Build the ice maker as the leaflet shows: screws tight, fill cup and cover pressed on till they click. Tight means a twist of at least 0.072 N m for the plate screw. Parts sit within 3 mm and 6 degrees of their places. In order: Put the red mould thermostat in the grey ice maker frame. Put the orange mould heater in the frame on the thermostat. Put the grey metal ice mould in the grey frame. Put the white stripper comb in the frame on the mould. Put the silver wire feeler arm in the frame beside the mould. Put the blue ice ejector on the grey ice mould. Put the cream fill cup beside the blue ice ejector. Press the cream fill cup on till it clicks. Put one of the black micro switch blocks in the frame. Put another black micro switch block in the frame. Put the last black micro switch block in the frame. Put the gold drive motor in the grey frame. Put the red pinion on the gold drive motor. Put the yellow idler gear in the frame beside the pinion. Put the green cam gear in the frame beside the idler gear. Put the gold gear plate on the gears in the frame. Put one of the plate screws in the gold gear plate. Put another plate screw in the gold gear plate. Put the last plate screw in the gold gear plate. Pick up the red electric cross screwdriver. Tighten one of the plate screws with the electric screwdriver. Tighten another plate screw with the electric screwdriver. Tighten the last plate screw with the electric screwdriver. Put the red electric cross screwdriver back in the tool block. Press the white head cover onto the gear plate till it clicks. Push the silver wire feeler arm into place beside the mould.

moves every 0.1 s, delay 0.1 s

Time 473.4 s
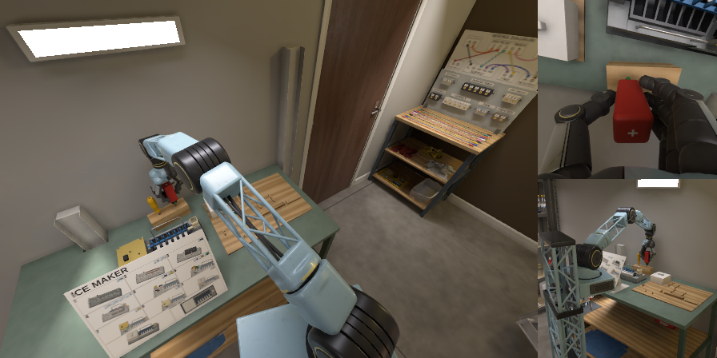C543 R377692427495600496424494435040t500470675i530529677m500533678r470529678e457584352

Rt500525489i500489496m500484495r500488496
Rt500522491r500490497
Rt500523491i500489498m500477494r500490498
Rt500521492i500492499m500473493r500494499
Rt500521492m500472493
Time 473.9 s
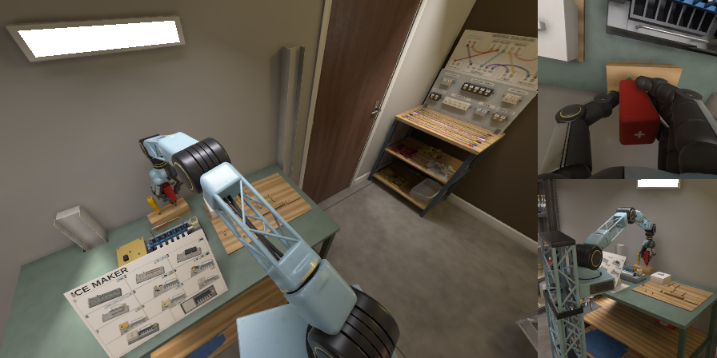C543 R377692427495600496424494435035t500477673i530520675m500536678r470519674e457585352

Rt500522492m500470492
Rt500522491i500495499r500497500
hold
Rt500523491i500494499m500468492r500496500
R500498500
hold
Rt500522491i500496499m500469491r500497499
Rt500519493i500498500m500476494r500499500
Rt500516494i500499500m500477494r500501500
R501498500t500513495i500501500m500479495r500502500
R501491499t500512496i500501500r500503500
R501482499t500510496i500502500m500480495
R500467500m500477494r500503501
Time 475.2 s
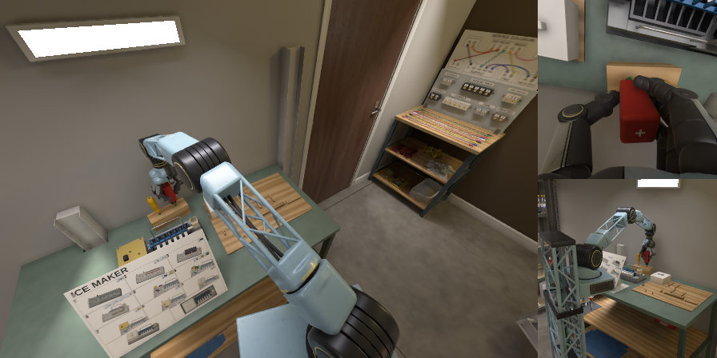C543 R377691427495600496424494435036t500477674i530518676m500536680r470518676e457584352

R500455499m500475493
R498448494t500511496m500474493r500502501e503478489
R497448485e502474484
R491457467
R485467451
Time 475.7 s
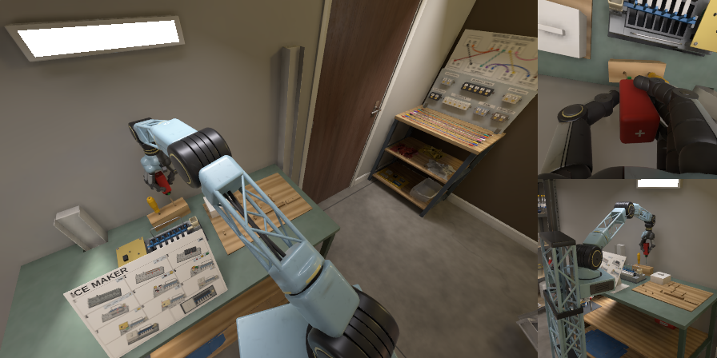C543 R376670424495600496424494435036t500477674i530518676m500536680r470518676e459574347

R481479437
R480486433500500501500
R480493432
R481496433
R480498432e493481464
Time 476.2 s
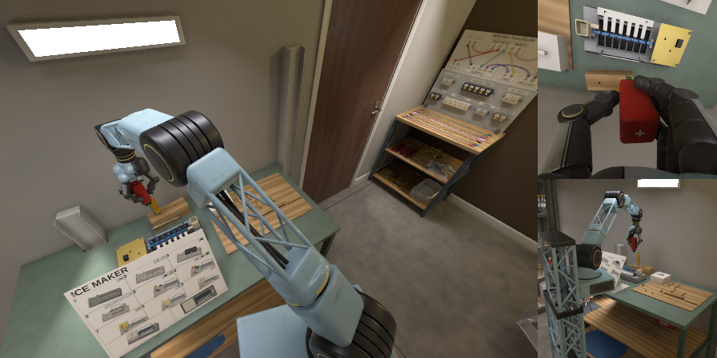C543 R367660395494600497424493435036t500477674i530518676m500536680r470518676e459556330

R480499432e493483464
R480499433499500501500e494486466
R481500436
R483503443
R485504450
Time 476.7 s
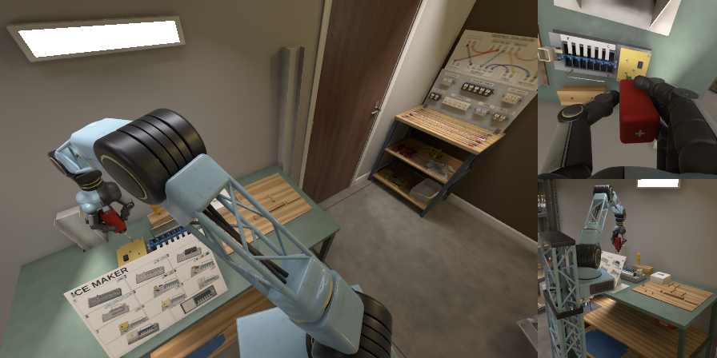C543 R356660361493600496424492435036t500477674i530518676m500536680r470518676e456548313

R489508462
R492511472
R496513483
R497512490
R499508496
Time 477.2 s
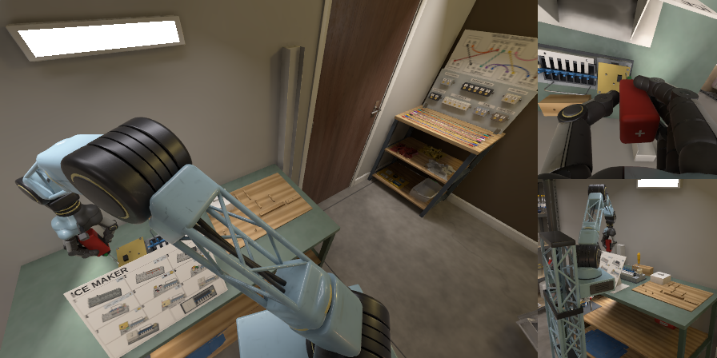C543 R351665343494600496424493435036t500477674i530518676m500536680r470518676e453548305

R500504499
R501501500
hold
R501499500500500501500
R500498500
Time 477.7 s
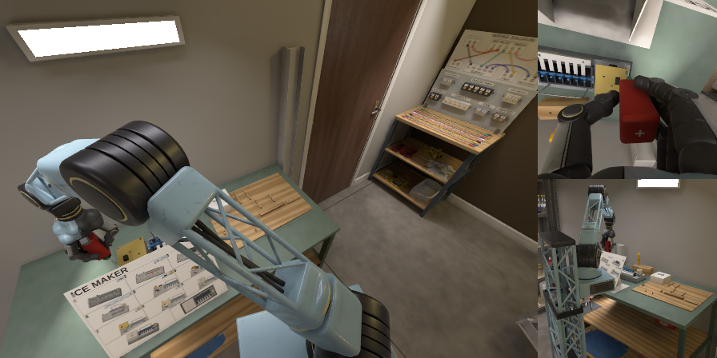C543 R351668342493600496424492435036t500477674i530518676m500536680r470518676e452549305

hold
Ri500503501m500474492
hold
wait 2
R501502500
R500505500499501500500
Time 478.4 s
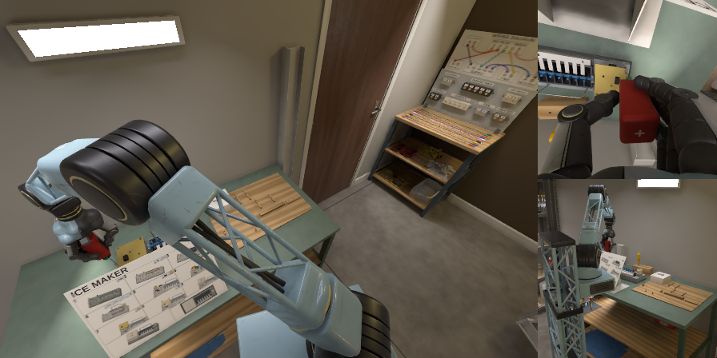C543 R350668342493600496424492435036t500477674i530518676m500536679r470518676e452548305

R500505500t500510497m500475493
R500502500
R501500500
hold
hold
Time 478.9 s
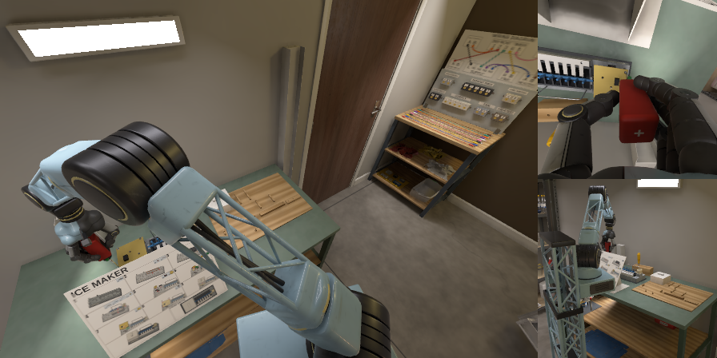C543 R350670342493600495424491436036t500476675i530518676m500536679r470518676e451549306

Rt500509497m500477493r500503501
R501499500
hold
R501500500
Ri500504502m500476493
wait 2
R501500500m500479494
R501502500t500508498m500480495
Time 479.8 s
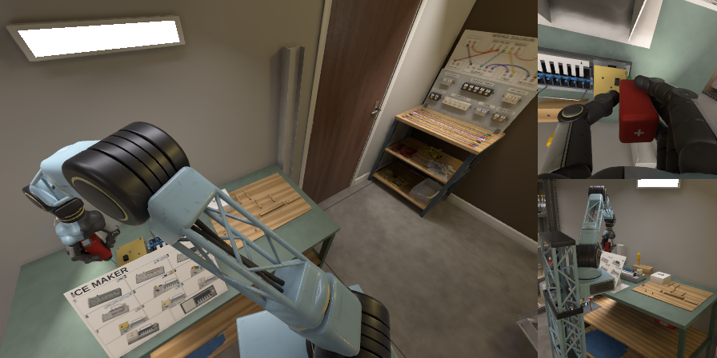C543 R350671342493600495424491436036t500476675i530519677m500536679r470518676e451550306

R501504500r500503501
R500505499500501500500m500479494r500504501
hold
Rt500507498i500504501m500481495
Rm500480495
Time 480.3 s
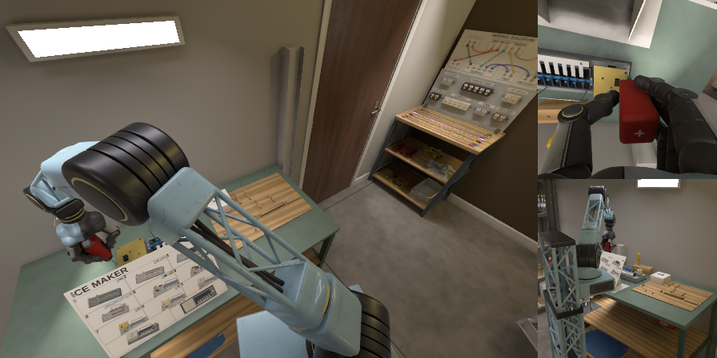C543 R350671342493600495423491436036t500476675i530519677m500536679r470519676e451550306

R499504500500501499500m500478494r500502501
Rt500508498i500503501m500476493
R501504499500501500500
R502504500m500478494
R501504501499501500500m500480495
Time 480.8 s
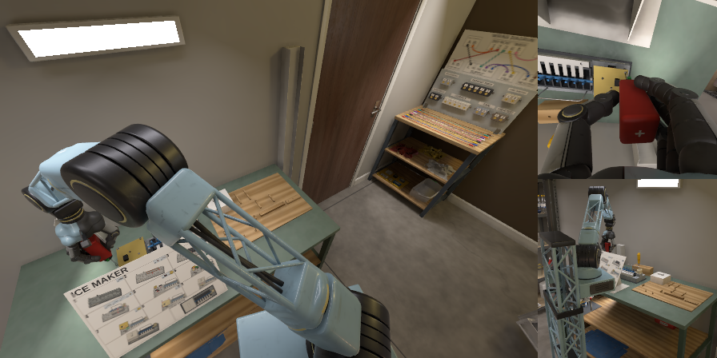C543 R350671342493600495423492437036t500476675i530519677m500536679r470519676e451550306

Rt500507498
hold
R501505499500501500500m500478494
hold
R501504500
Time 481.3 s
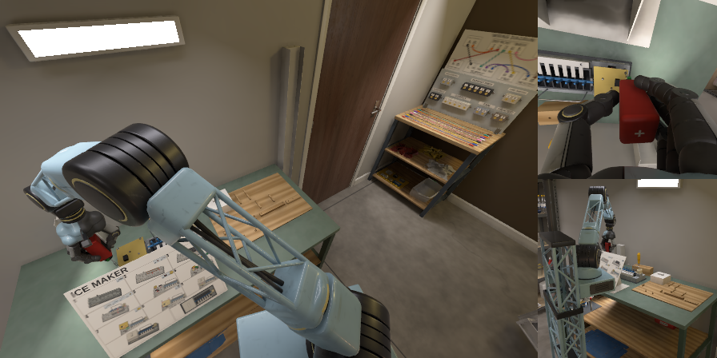C543 R350671342493600495422491439036t500476675i530519677m500536679r470519677e451550306

R501504500
R500504500500501499500
R499504499
R500505499500501500500
hold
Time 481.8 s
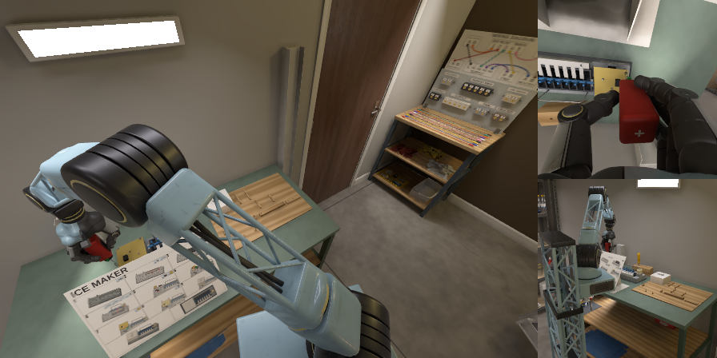C543 R350672342493600495421492439036t500476675i530519677m500536679r470519677e451550306

R502504500500501500500
hold
R500504500
R501505500500501500500
hold
